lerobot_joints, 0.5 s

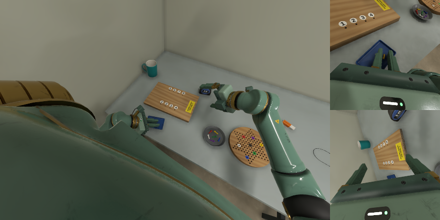R joints 45 12 -48 94 -148 73 36, 503 76 175, 27 72 -64, 4 -67 -74, 110. L joints -34 11 13 123 -135 58 -74, 300 239 27, 64 -48 -60, -59 -81 1, 15. Torso joints 376. Camera 108 41 598, 43 31 -85, 59 -81 0
{"right_j1.pos": 44.5, "right_j2.pos": 11.8, "right_j3.pos": -48.5, "right_j4.pos": 93.9, "right_j5.pos": -147.8, "right_j6.pos": 73.4, "right_j7.pos": 35.9, "right_grip.pos": 100, "left_j1.pos": -34.0, "left_j2.pos": 11.3, "left_j3.pos": 12.6, "left_j4.pos": 122.9, "left_j5.pos": -135.1, "left_j6.pos": 57.6, "left_j7.pos": -73.9, "left_grip.pos": 14, "t1.pos": 376.3}

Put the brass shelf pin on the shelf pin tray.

{"right_j1.pos": 44.5, "right_j2.pos": 11.8, "right_j3.pos": -48.5, "right_j4.pos": 93.9, "right_j5.pos": -147.8, "right_j6.pos": 73.4, "right_j7.pos": 35.9, "right_grip.pos": 100, "left_j1.pos": -35.0, "left_j2.pos": 12.1, "left_j3.pos": 13.7, "left_j4.pos": 126.6, "left_j5.pos": -136.4, "left_j6.pos": 59.4, "left_j7.pos": -71.3, "left_grip.pos": 15, "t1.pos": 376.3}
